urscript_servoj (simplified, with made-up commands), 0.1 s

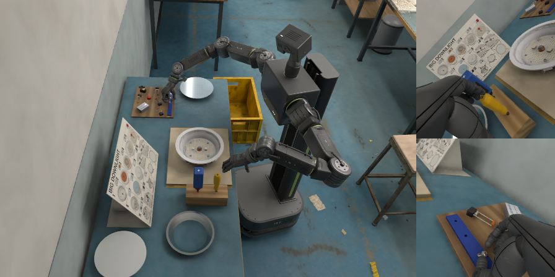R joints 69 65 -95 67 143 -38 -42, 560 -388 5, -6 41 -91, 96 28 7, 8, tips 14 25 90, 15 54 92, 6 37 62, -8 33 55, -18 32 50. L joints 130 94 -115 126 91 -66 9, 418 331 224, 0 0 -100, -91 42 0, 81, tips 13 10 103, 18 -89 104, 3 -90 105, -11 -90 102, -24 -88 86. Torso joints 690. Base. Camera 847 1166 1410, -22 -64 -74, -96 28 5
right: servoj([1.2088, 1.1348, -1.6625, 1.1628, 2.4926, -0.6609, -0.7309])
right: rq_move(230)
right: set_thumb([0.014, 0.025, 0.090])
right: set_index([0.015, 0.054, 0.092])
right: set_middle([0.006, 0.037, 0.062])
right: set_ring([-0.008, 0.033, 0.055])
right: set_little([-0.018, 0.032, 0.050])
left: servoj([2.2638, 1.6356, -2.0111, 2.2052, 1.5874, -1.1593, 0.1638])
left: rq_move(0)
left: set_thumb([0.013, 0.010, 0.103])
left: set_index([0.018, -0.089, 0.104])
left: set_middle([0.003, -0.090, 0.105])
left: set_ring([-0.011, -0.090, 0.102])
left: set_little([-0.024, -0.088, 0.086])
set_torso([0.690])
set_base([0.000, 0.000, 0.0000])

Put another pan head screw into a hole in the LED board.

right: servoj([1.1993, 1.1269, -1.6592, 1.1525, 2.4980, -0.6602, -0.7354])
right: rq_move(229)
right: set_index([0.014, 0.054, 0.092])
right: set_little([-0.017, 0.033, 0.049])
set_base([0.000, 0.000, 0.0001])
